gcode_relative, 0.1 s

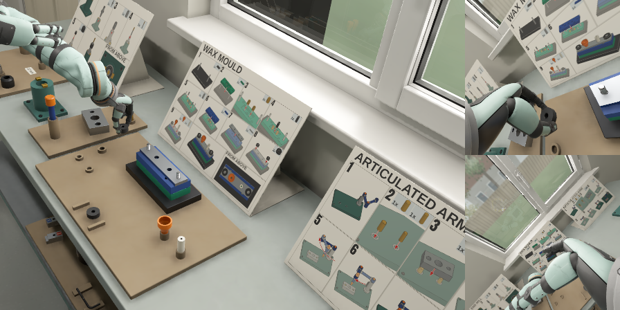R 352 101 502, 20 96 -18, 88 -26 -40, 81, tips 13 -10 103, 18 89 104, 3 90 105. L 520 369 103, 1 0 -100, -64 -77 0, 15, tips 13 -18 104, 14 -55 105, 5 -37 58. Camera 419 -736 827, 28 76 -59, 95 -29 9

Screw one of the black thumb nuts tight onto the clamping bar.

T2 G91 G1 X9.4 Y-16.0 Z6.9 A-0.1 B0.0 C-2.2 S0.1
